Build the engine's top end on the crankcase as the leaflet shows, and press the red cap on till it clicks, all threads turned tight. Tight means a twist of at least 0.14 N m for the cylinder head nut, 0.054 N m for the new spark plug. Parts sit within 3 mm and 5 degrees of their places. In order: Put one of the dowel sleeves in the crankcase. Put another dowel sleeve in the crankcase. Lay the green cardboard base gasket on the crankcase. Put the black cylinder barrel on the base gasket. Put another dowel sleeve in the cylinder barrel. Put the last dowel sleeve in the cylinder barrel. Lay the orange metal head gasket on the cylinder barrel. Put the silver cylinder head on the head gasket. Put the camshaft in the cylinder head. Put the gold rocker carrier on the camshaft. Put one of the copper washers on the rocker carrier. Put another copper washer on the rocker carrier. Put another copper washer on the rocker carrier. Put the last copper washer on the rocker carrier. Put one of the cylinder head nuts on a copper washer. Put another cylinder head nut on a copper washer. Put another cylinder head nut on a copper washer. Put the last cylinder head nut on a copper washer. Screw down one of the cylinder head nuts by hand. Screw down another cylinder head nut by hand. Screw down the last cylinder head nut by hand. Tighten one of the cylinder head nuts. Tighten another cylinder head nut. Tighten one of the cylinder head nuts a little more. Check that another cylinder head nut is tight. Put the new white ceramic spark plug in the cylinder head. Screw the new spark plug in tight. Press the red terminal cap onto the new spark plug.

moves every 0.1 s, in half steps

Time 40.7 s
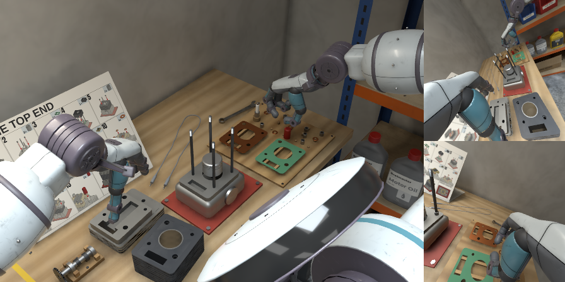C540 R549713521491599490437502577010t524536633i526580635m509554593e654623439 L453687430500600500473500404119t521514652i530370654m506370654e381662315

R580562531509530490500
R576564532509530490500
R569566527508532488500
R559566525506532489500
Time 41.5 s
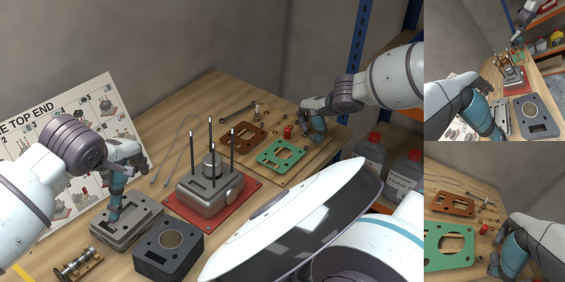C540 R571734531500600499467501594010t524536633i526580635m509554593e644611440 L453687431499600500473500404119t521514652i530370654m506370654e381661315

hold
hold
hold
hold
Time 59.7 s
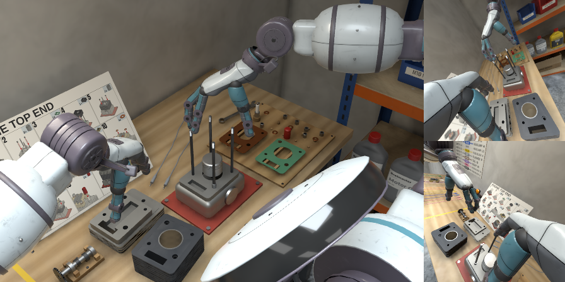C540 R502682476496597475402501519119t521486652i531624655m506630654e637622454 L454687430499600500473500404119t521514652i530370654m506370654e381661315

Ri510544479
Ri499504498
Ri494483509
Ri493479510
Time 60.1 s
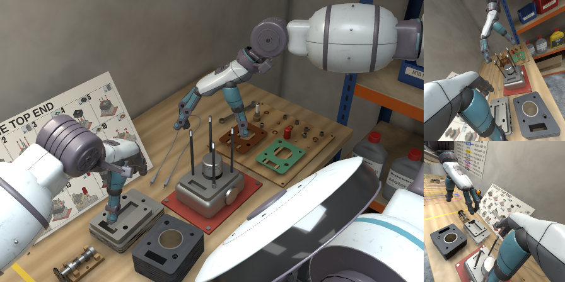C540 R500682476496597475402501518119t521486651i532640650m506630654e636621455 L452687430500600500473500404119t521514652i530370654m506370654e381661314

Ri496485506
hold
hold
hold
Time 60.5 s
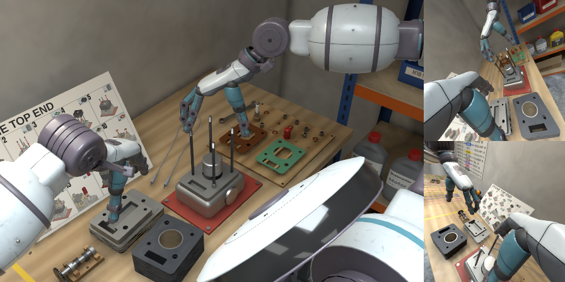C540 R500682476496597475402500518119t521486652i530625655m506630654e637622454 L453687430500600500473500404119t521514652i530370654m506370654e381661315

hold
hold
R521490517504506499500t500505502i500503499m500499500
R544482535506512499500i500500499m500496500
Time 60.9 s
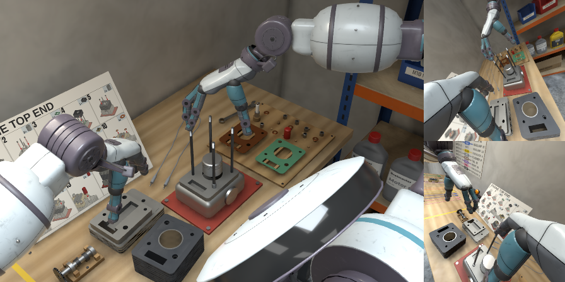C540 R503680478495597477402500521118t521488652i530624655m506629654e638622454 L452687430500600500473500404119t521514652i530370654m506370654e381661315

R567472552508518499500t500507502i500502499m500499500e550518469
R582472564510520496500t500508502i500501500m500499501e553518465
R588484568512522496500t500500499i500504499m500497500e555522463
R588506568511524494500t500499500i500505499m500498500e553524463
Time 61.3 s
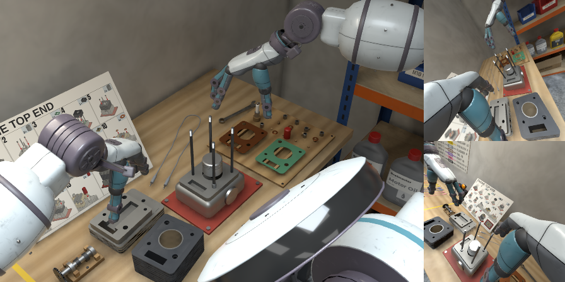C540 R517676489493598483406499533110t521495654i530624655m506627655e649627447 L453687430500600500473500404119t521514652i530370654m506370654e381661315

R584530567511524494500t500502501i501500500m500497500e545518464
R580548566511522494500t500498500i500500499m500499500e537506464
R575564561511520494500t500501500i500502499e528494463
R572572557511520494500t500503500i500502499m500499500e521486466
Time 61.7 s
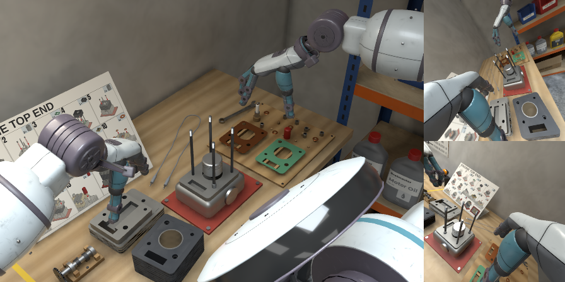C540 R535687505494599491413499549109t521494654i530621656m506625655e658630440 L453687430500600500473500404119t521514652i530370654m506370654e381661315

R565582552509518492500t500505501i500503499m500499500e516486473
R559588547507514495500t500497499i500505498m500501500e506488485
R554596544507512495500i500507498m500501500e501490492
R552596542507514495500t500495499
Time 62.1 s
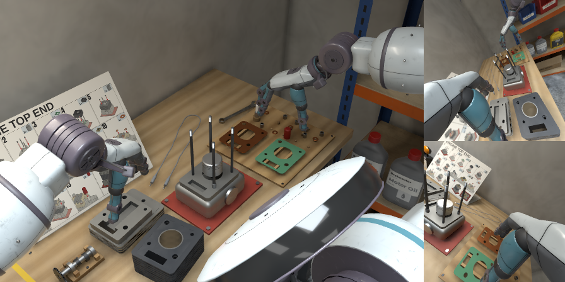C540 R547705515497600496418499558110t521493653i530621656m506625655e660629437 L453687430500600500473500404119t521514652i530370654m506370654e381661315

R549598540507514495500i500505499
R547596539507514495500i500505498
R540580532505510495500
R528558524504508497500i500500499
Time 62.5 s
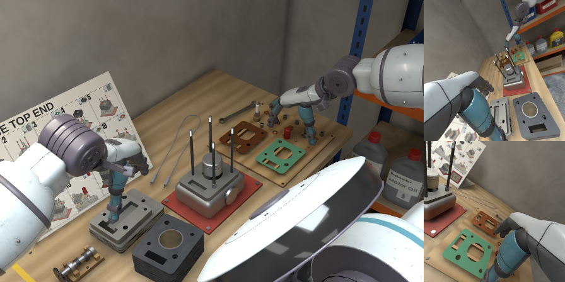C540 R555723522499600500423500564114t521491653i530627654m506625655e659629438 L453687430500600500473500404119t521514652i530370654m506370654e381661315

R516530512
hold
hold
hold
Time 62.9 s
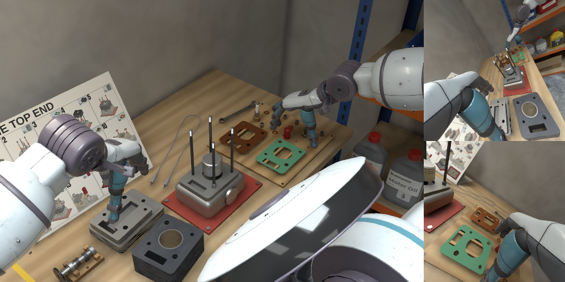C540 R557725523499600501424499565113t521491653i530625654m506625655e659629438 L453687430500600500473500404119t521514652i530370654m506370654e381661315

R498502500
hold
hold
hold
hold
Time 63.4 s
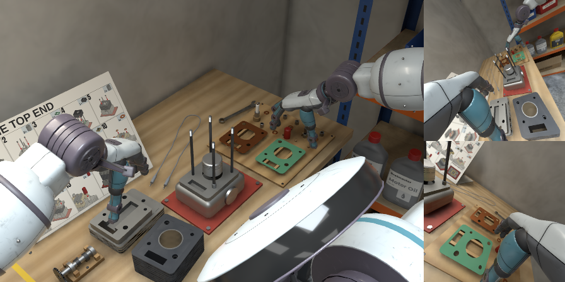C540 R557726523500600501424499565113t521491653i530625654m506625655e658629439 L453687430500600500473500404119t521514652i530370654m506370654e381661315

R481510481
R464522463
R461532460
R468534469
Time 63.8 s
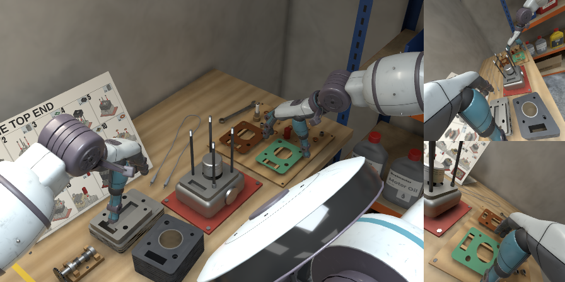C540 R550730517500600501424499565113t521491653i530625654m506625655e656627440 L453687430500600500473500404119t521514652i530370654m506370654e381661315

R483536483
R495536495
R500524500
hold
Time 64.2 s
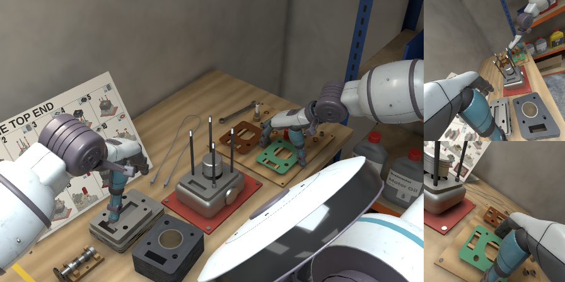C540 R549736515499600501424499565113t521491653i530625654m506625655e655629443 L453687430500600500473500404119t521514652i530370654m506370654e381661315

hold
hold
Rt500503500i500495501m500497500
Rt500504500i500493501m500495500
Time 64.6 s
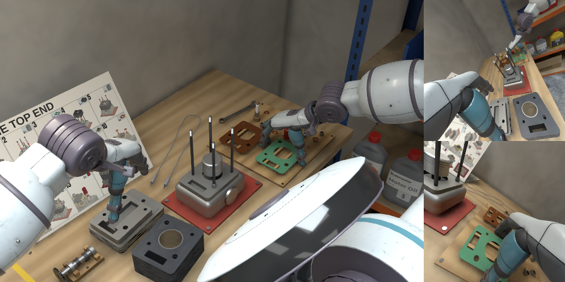C540 R549736515499600501424499565109t521493654i530622655m506624655e655629443 L453687430500600500473500404119t521514652i530370654m506370654e381661315

Rt500504500i500494500
Rt500504500i500496500m500495500
Rt500504500i500496500m500495500
Rt500504500i500495500m500495500
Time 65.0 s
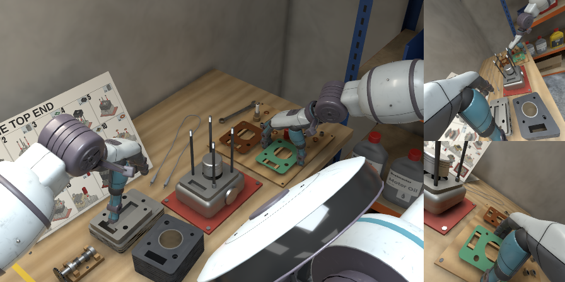C540 R549736515499600501424499565098t522498653i529616655m506617655e655629443 L453687430500600500473500404119t521514652i530370654m506370654e381661315

Rt500499500i501500500m500495500
Rm500495500
Rt500504500i500498500m499500500
Rt500510501i500494500m500501500
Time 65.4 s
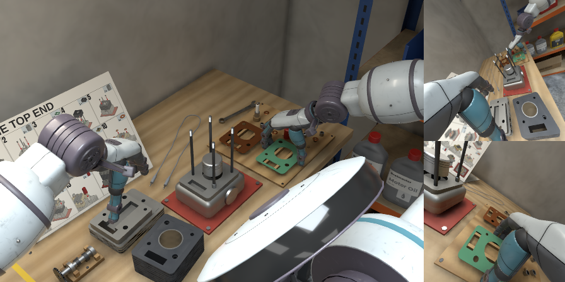C540 R549736515499600501424499565098t522497653i530615655m505615655e655629443 L453687430500600500473500404119t521514652i530370654m506370654e381661315

Rt500515501i499491501m500499500
Rm501496500
Ri500491501m500495500
hold
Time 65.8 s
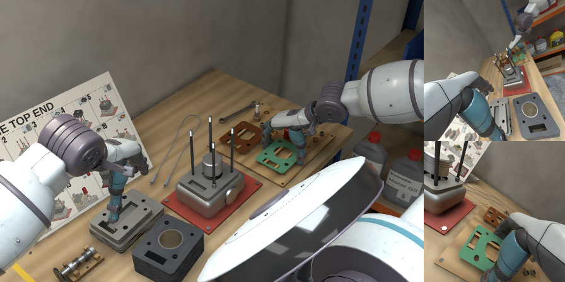C540 R549736515500600501424499565095t521500653i530615655m506616655e655629443 L453687430500600500473500404119t521514652i530370654m506370654e381661315

Rm500495500
hold
hold
R500494500
R500486500
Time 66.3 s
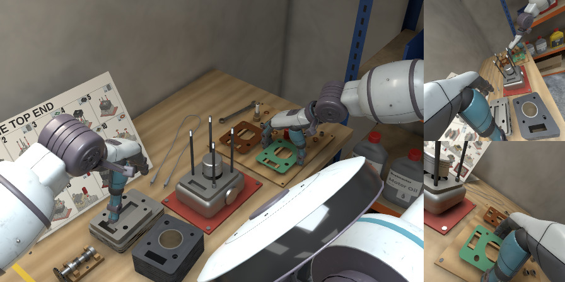C540 R549736515499600501424499565095t521499653i530615655m506615655e655629443 L453687430500600500473500404119t521514652i530370654m506370654e381661315

R500472500
R500460498
R493440497
R487424492e500468478
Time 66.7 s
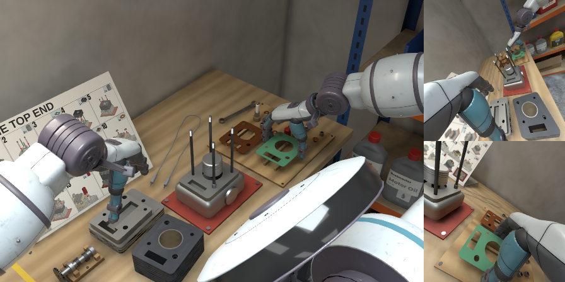C540 R549728515500600501424499565095t521499653i530615655m506615655e655626440 L453687430500600500473500404119t521514652i530370654m506370654e381661315

R475408486
R468402481
R464398480
R464400480
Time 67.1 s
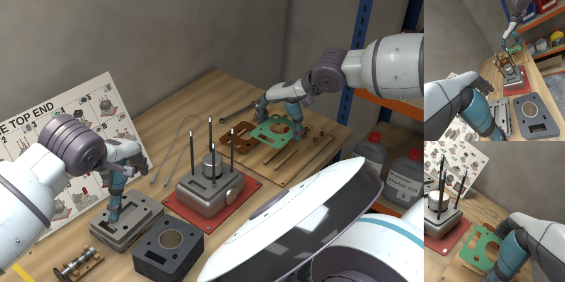C540 R543708512500600501424499565095t521499653i530615655m506615655e655619436 L453687430500600500473500404119t521514652i530370654m506370654e381661315

R462402478e492472487
R460402476e486468488
R453406471e481466493
R444412469e475464496
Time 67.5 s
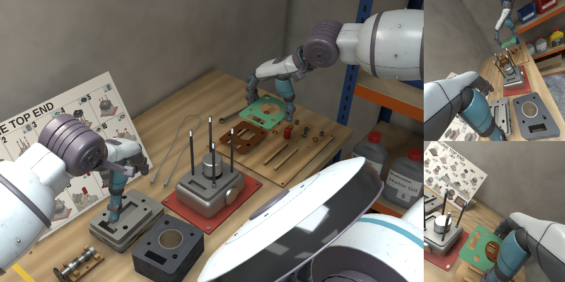C540 R535688507500600501424499565095t521499653i530615655m506615655e652613433 L453687430500600500473500404119t521514652i530370654m506370654e381661315

R435422464e465456500
R428436459e456450501
R419468455e444446505
R417504453e435446509
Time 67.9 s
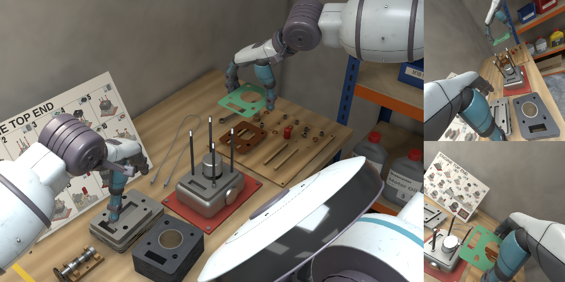C540 R520675498500600501425499566095t521499653i530615655m506615655e643602433 L453687430499600500473500404119t521514652i530370654m506370654e381661315

R428524459e441456510
R446524470e455470508
R473516484e476486504
Re494498503
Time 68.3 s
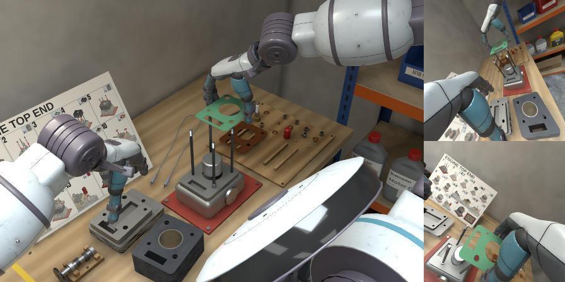C540 R509679492500600501425500566095t521499653i530615655m506615655e632594434 L452688430500600500473500404119t521514652i530370654m506370654e381661315

hold
hold
hold
hold
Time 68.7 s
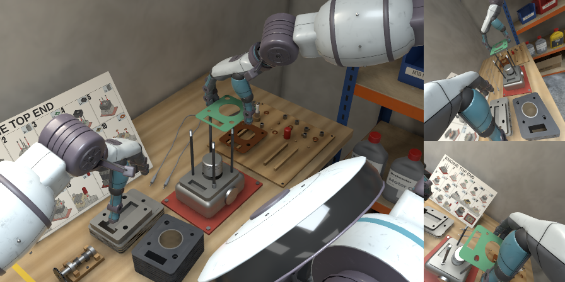C540 R509679492500600501425499566095t521499653i530615655m506615655e633595435 L453687430500600500473500404119t521514652i530370654m506370654e381661315

hold
hold
hold
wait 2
R480504479e486492500
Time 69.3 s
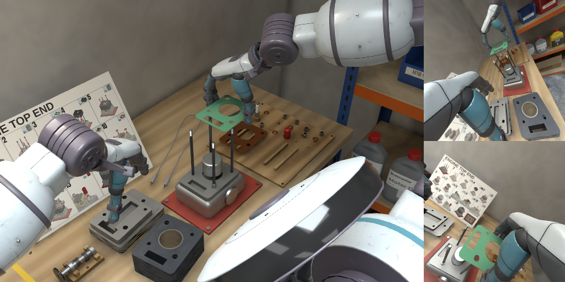C540 R509679492500600501425499566095t521499653i530615655m506615655e633595435 L453687430500600500473500404119t521514652i530370654m506370654e381661315

R461508458502500500500e477492510
R453510449e467486510
R458510454502500498500e470490513
R470512464t501512501i499492500e479502518
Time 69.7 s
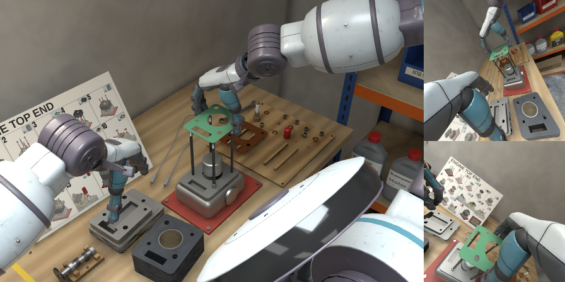C540 R501681483501600502425499566095t521499653i530615655m506615655e627592436 L453687430500600500473500404119t521514652i530370654m506370654e381661315

R480512477e491512520
R490508491
hold
R500500500
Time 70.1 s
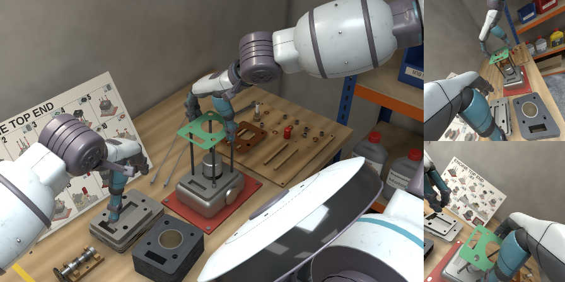C540 R498682480501600502425499566095t522499653i530614654m506615655e625593439 L453687430500600500473500404119t521514652i530370654m506370654e381661315

hold
hold
hold
hold
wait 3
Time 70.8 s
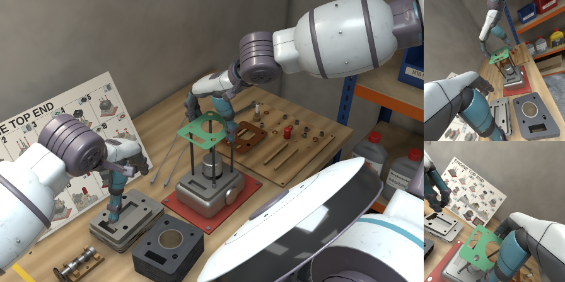C540 R498682480501600502425499566095t522499653i530614654m506615655e625594439 L453687430500600500473500404119t521514652i530370654m506370654e381661315

R500502498502500500500
R498504498506498497500
R498504498
R498504500502500498500
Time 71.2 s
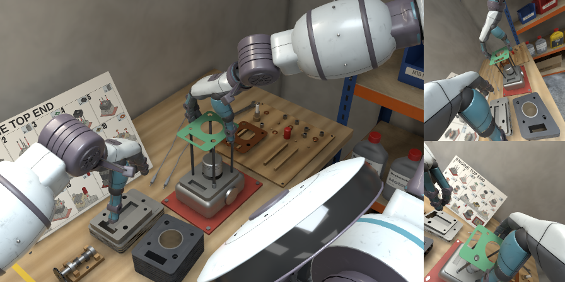C540 R498683480502600505424499565095t522499653i530614654m506615655e624592438 L453687430500600500473500404119t521514652i530370654m506370654e381661315

R500504500
R502504500
R502504500
R500504500
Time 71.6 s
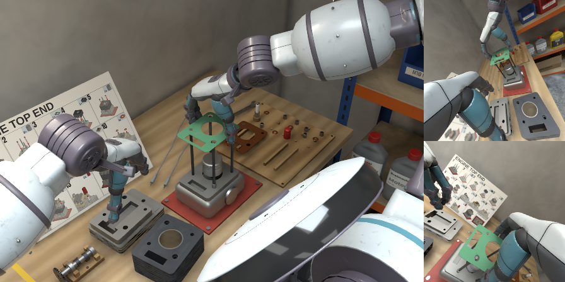C540 R498684480503600505424499565095t522499653i530614654m506615655e624592438 L453687430500600500473500404119t521514652i530370654m506370654e381661315

R500504500
R500504500
R500504500
R500506500
